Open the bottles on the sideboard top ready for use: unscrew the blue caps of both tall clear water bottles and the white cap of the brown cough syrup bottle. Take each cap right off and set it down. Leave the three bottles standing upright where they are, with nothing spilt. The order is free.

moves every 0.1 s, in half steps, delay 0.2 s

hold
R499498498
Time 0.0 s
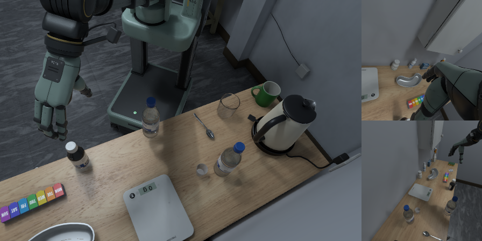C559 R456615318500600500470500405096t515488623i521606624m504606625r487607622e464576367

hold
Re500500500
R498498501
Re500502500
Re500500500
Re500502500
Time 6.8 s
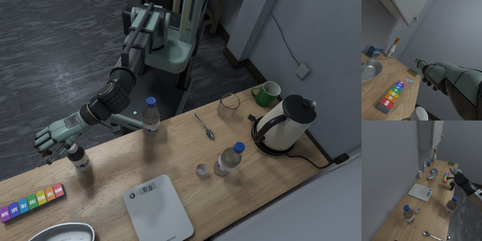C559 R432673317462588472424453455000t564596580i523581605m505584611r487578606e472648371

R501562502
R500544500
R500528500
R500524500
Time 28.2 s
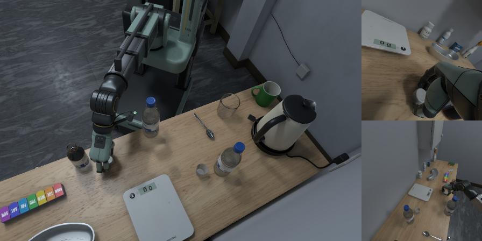C559 R460705325500600500485500401043t515517624i524575625m506575625r490542560e464659377

R500468500500504500500
R503436503500510500500r500500501
R514402514496532501500
R529380530488554502500
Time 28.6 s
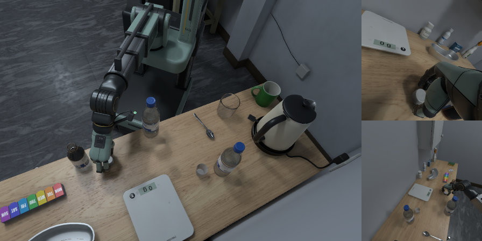C559 R460704325500600500485500401043t515518624i524575625m506575625r490541565e464658377

R548374544484572505500
R558374551479578509500
R565378553479580512500
R569378557477578516500
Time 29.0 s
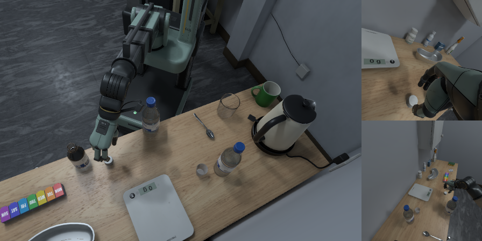C559 R463688328499600496465496406043t515518624i524575625m506575625r490541566e474644381

R572378561478576520500
R573378562479572525500
R575380565480558526500
R574386566483542529500
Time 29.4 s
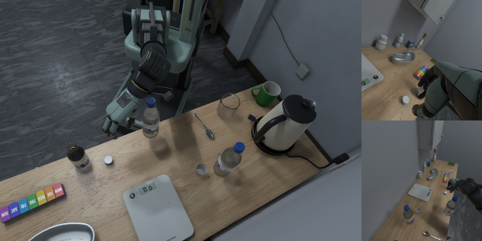C559 R475665338486598485425480437043t515518624i524575625m506575625r490541566e498631388

R566412563484524528500
R555444553487510526500
R533474535491504517500
hold
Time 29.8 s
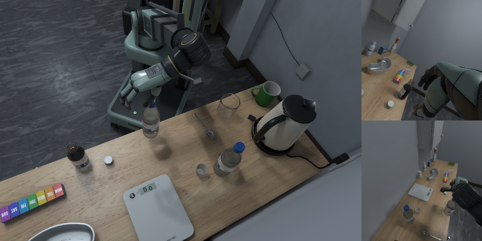C559 R487645349466592481416461464043t515518624i524575625m506575625r490541566e519622393

R503498503
hold
hold
Ri500501500
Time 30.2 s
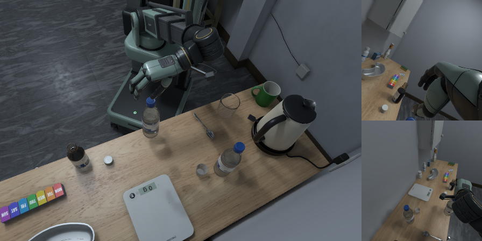C559 R491642353458588478418453467043t515518624i524575625m506575625r490541566e525623397

Rt516508501i500511500m500505502r500499501
Rt540526494i502532496m500521503r500500518
Rt552548478i502555482m500548498r497523546
Rt538563461i502551477m499561485r494574548
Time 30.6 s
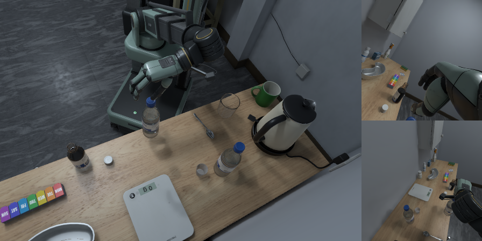C559 R491642353458588478418453467044t523521625i524581626m506578626r490540567e525623397

Rt503565454i500530482m498549480r493601515
Rt486544468i500512490m498526483r496582487
Rt489518487i500506493m499514488r499532485
Rt494503500i500497502m500504496r500505496
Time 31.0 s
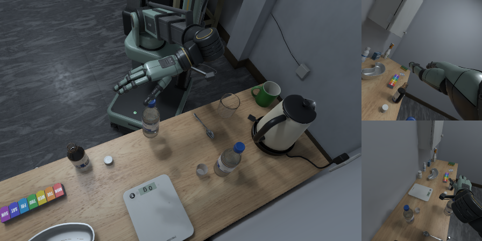C559 R491642353458588478418453467039t573582589i526635605m505638616r484605621e525623397

Rt502498502i498474511m500483509r501490507
Rt501497503i497453509m500454514r502469511
Ri498453500m500445504r503450505
Rt501497502i499467492m500456495r503452496
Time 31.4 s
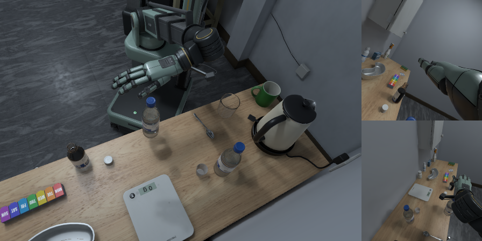C559 R491642353458588478418453467015t560601577i525623611m504639613r483634608e525623397

Rt505497500r502472493
Rt504497501m500491496
Rr500496497
R497502500r500498498
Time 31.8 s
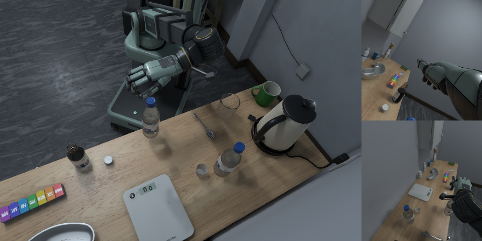C559 R491642353458588478418453467000t562597579i523581605m504586612r487581608e525623397

R497522500500502500500
R496548501500508500500
R494574502500520500500
R494590502502534499500
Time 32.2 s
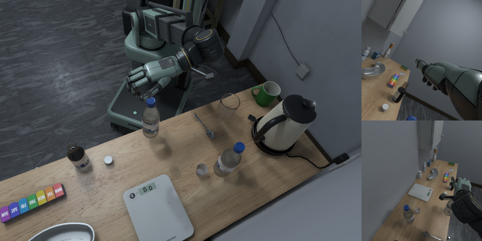C559 R491643353458588478418453467000t564596580i523580605m504584611r487578606e525623397

R494592505502542499500
R494588505502544499500
R494576505500536500500
R494566502500526500500
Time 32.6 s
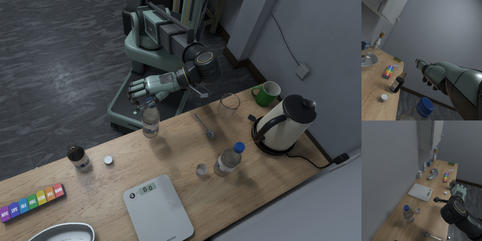C559 R490657354455588485414453481000t564596580i523580605m504584611r487578606e527635392

R496548501
R497534500
R497526500
R497528500501500502500
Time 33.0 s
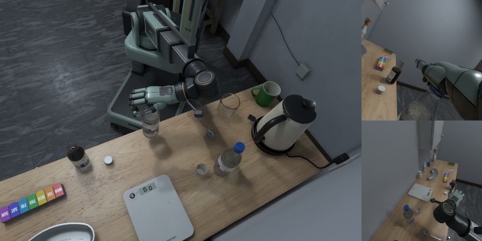C559 R490670355453588493412453496000t564596580i523580605m504584611r487578606e529645385

R494526499
R494524499501498502500
R495524497501494502500
R495524497500490503500
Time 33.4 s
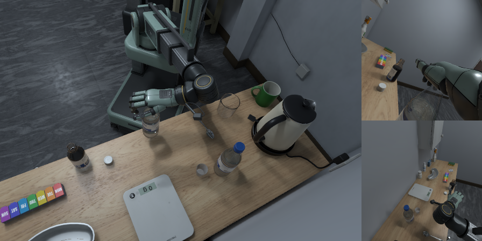C559 R489673355453588494412452496000t564596580i523580605m504584611r487578606e529649385

hold
R495524497498494501500
hold
hold
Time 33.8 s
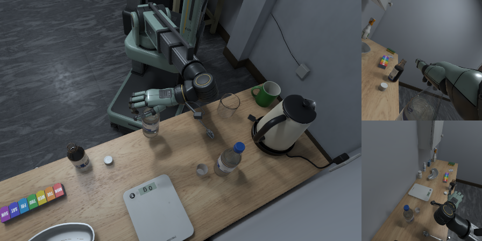C559 R489673355453588493412452493000t564596580i523580605m504584611r487578606e528649386

hold
hold
hold
R495528497498498504500
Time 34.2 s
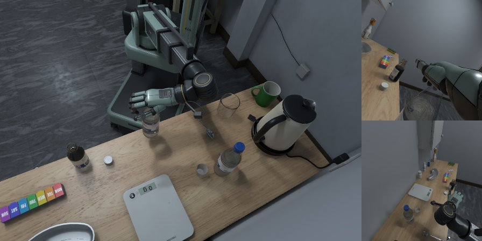C559 R490673355454588492412453492000t564596580i523580605m504584611r487578606e528649386

R495530497498496504500
R495532497498492504500
R496532495498484504500
R497532493498470504500
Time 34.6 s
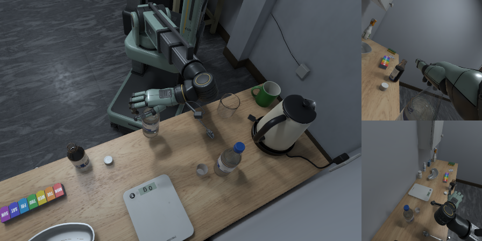C559 R490673355453588492412453492000t564596580i523580605m504584611r487578606e528649386

R500532490498456504500
R502530490497448503500
R502530490497444503500
R504530492497444503500
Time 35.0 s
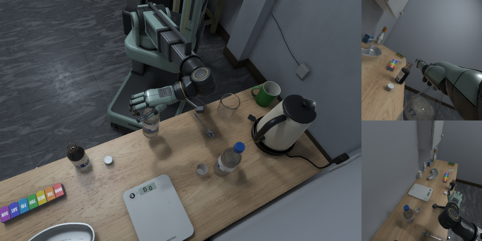C559 R490673354455588484415453477000t564596580i523580605m504584611r487578606e527649392

R504530492495442504500
R505530491495444504500
R507530492494440502500
R511528494497426500500
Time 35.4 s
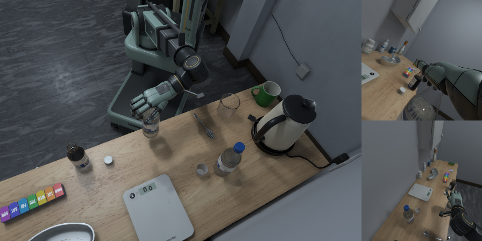C559 R492673352463588471427453451000t564596580i523580605m504584611r487578606e521650403

R515524496497408500500
R519522498497394500500
R518520501494390499500
R517520505493394498500
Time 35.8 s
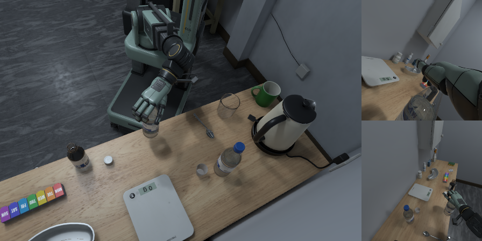C559 R495673352479589459455454423000t564596580i523580605m504584611r487578606e511650415

R515520506493398498500
R512520508493398498500
R513520510495394497500
R513520513493390495500
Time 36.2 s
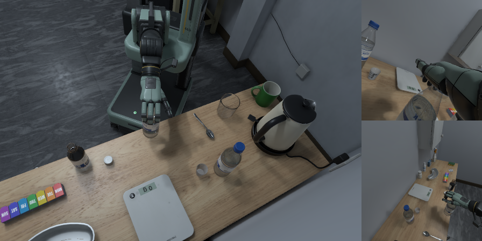C559 R499673353507589455508455411000t564596580i523580605m504584611r487578606e491651422

R513520516495386494500
R508520517495386494500
R504520517498388494500
R498512514498416494500
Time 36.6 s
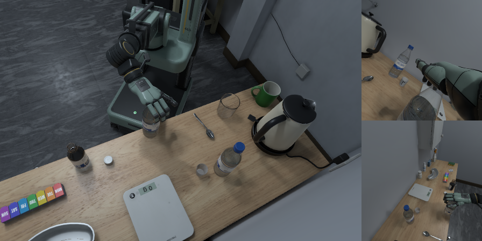C559 R502673356533589468559454433000t564596580i523580605m504584611r487578606e472650413

R498504510500452497500
R498494504500486497500
R500486500500506497500
R500484500500510497500
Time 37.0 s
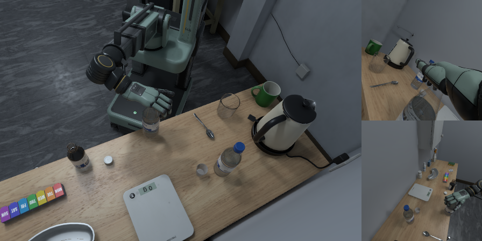C559 R502672359544588484581453465000t564596580i523580605m504584611r487578606e461649396

R500488500
hold
hold
hold
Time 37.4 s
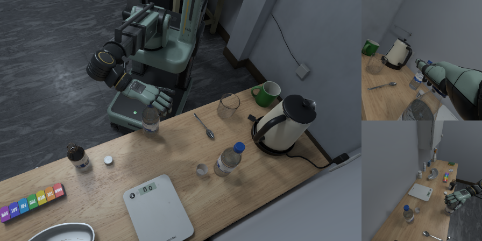C559 R502670359544588483580453462000t564596580i523580605m504584611r487578606e461647398

R499500493500536500500
R500500484502574499500
R499500483500602500500
R496498483500610500500
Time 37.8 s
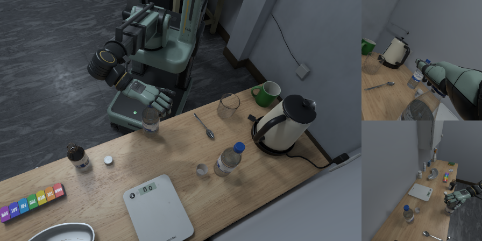C559 R502670358542588479575453454000t564596580i523580605m504584611r487578606e462647399

R492498483498612501500
R489498483497612503500
R486496486497612503500
R484494487495610504500
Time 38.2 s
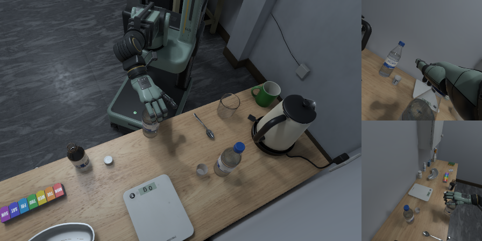C559 R501671354522589460533455417000t564596580i523580605m504584611r487578606e476648417

R484494490494610502500
R483494491495610504500
R481494492495612504500
R479492496497614503500
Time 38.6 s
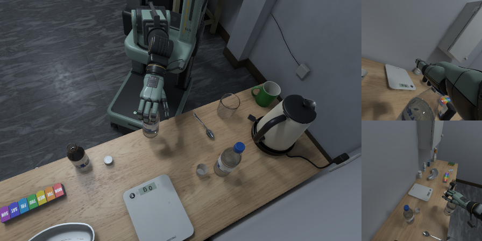C559 R497671352493589455477455414000t564596580i523580605m504584611r487578606e497649422

R480492501498614504500
R481494505500614503500
R482500507500614503500
R483506508500610503500
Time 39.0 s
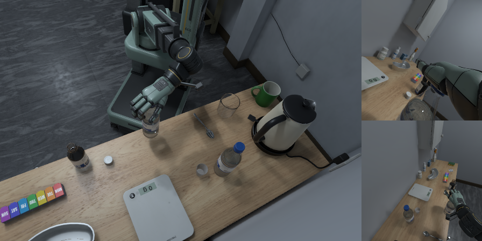C559 R492670352466589468429454447000t564596580i523580605m504584611r487578606e516647410

R488518507501580504500
R493526503503544503500
R494526502503514503500
R496520498501494502500
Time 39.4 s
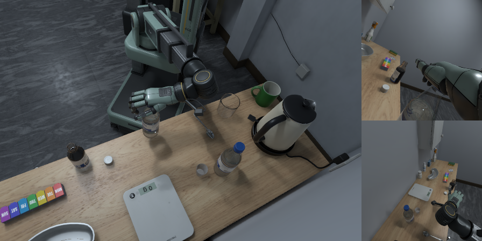C559 R490672355453588491412453493000t564596580i523580605m504584611r487578606e528647388

R499522493501464502500
R506520488500434503500
R510520487498412501500
R513520487498402501500
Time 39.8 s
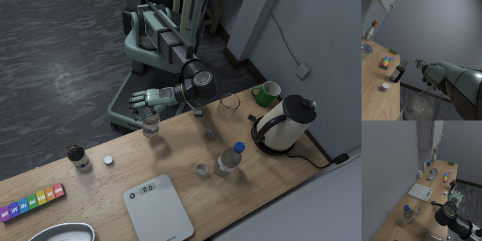C559 R490673354454588489413453486000t564596580i523580605m504584611r487578606e528648388

R515520490497398503500
R517520492497398503500
R517520496496398501500
R519520498497398500500
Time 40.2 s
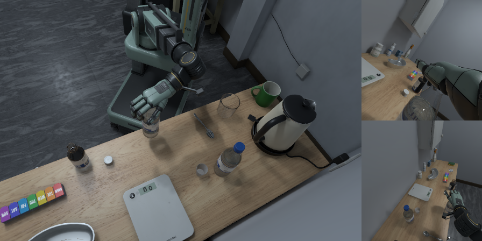C559 R493672352467588467434453441000t564596580i523580605m504584611r487578606e519649407

R517520502496398498500
R517520502494400499500
R515520506493400498500
R513520507493400498500
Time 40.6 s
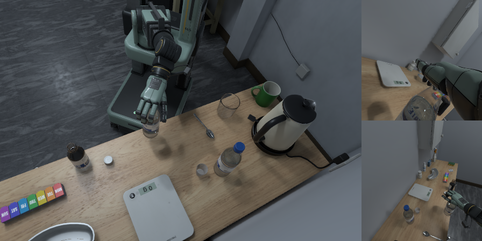C559 R497672352492589456479455413000t564596580i523580605m504584611r487578606e502650420

R510520510495400497500
R512520511493400495500
R511520514495398494500
R510520515495396494500
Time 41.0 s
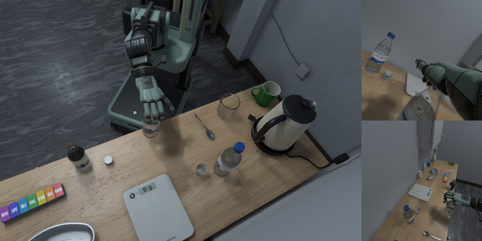C559 R500672354518589459529455416000t564596580i523580605m504584611r487578606e483650420

R505520516496396495500
R503520516498400494500
R500512513499428496500
R498504507500460497500
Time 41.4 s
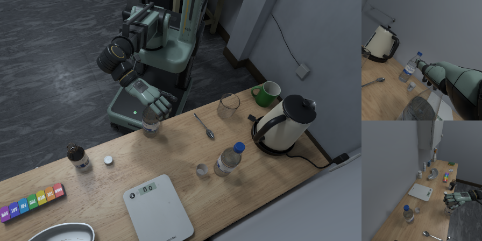C559 R502672358539589475571454447000t564596580i523580605m504584611r487578606e467649407

R500494503
R498484501
R500464500
R497446500502502499500
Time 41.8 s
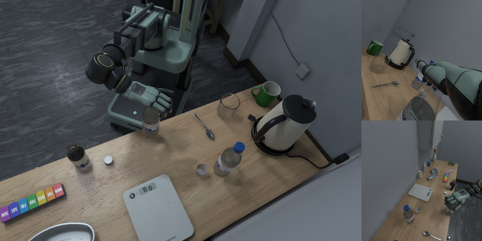C559 R502672359544589485582454466000t564596580i523580605m504584611r487578606e461648396

R493440498503516507500
R485444497508534517500
R480446498512550524500
R479444499517554530500
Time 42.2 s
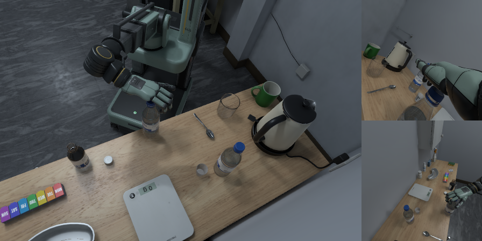C559 R501663359542589484581456462000t564596580i523580605m504584611r487578606e461642396

R482438499521554532500
R485436497523554532500
R489436496527556530500
R492438493527556527500
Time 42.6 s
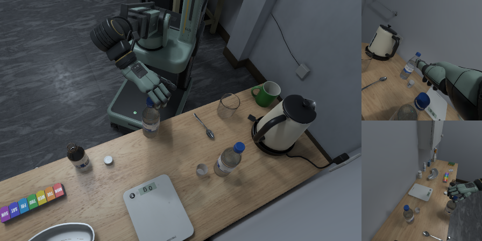C559 R497654359520597485571475434000t564596580i523580605m504584611r487578606e467627403

R495450494523550520500
R498464494518542513500
R497480497511528507500
R499490498
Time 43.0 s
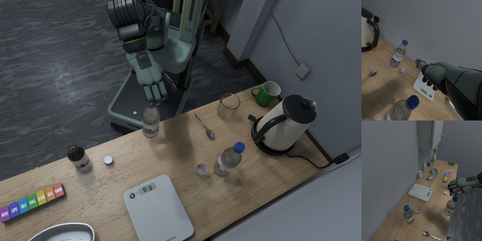C559 R495644359503600496548495412000t564596580i523580605m504584611r487578606e478611403

R499496498501504502500
hold
hold
hold
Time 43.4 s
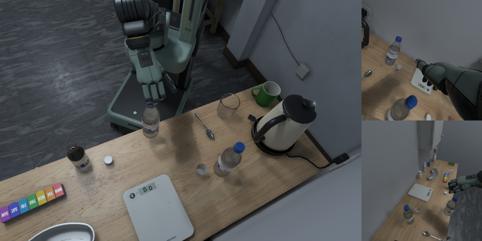C559 R495642358500600500540499408000t564596580i523580605m504584611r487578606e481608402

hold
R497500500
R496500498
hold
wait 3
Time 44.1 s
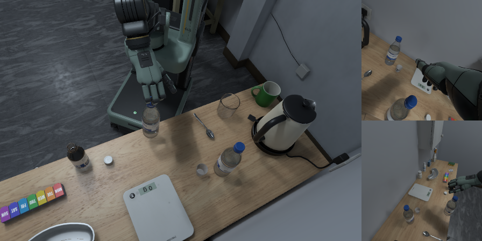C559 R495643358500600500540500408000t564596580i523580605m504584611r487578606e481608402

Rt506493504i500502505m500501501
Rt512466522i500510515m501505505r500491497
Rt498434539i500519519m501511510r501477488
Rt462412540i501524512m502517512r502465472
Rt446427525i500514505m501516509r503470468
Rt452452506r502485476
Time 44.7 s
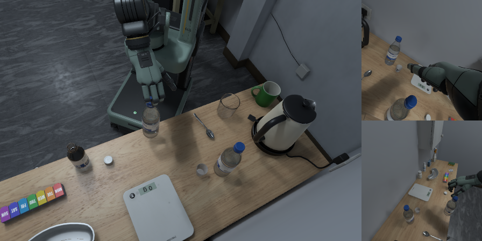C559 R495643358500600500540499408000t574578592i523587616m505588614r487574604e481608402

Rt478477497m500504501
Rt490489497r501499494
Rt495496498i500502499r500500496
hold
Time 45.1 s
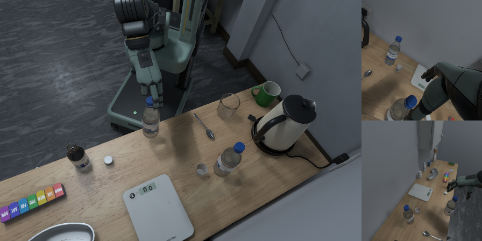C559 R495643358500600500540499408096t521492624i523604625m506606625r490540570e481608402

Rt498500500
hold
hold
hold
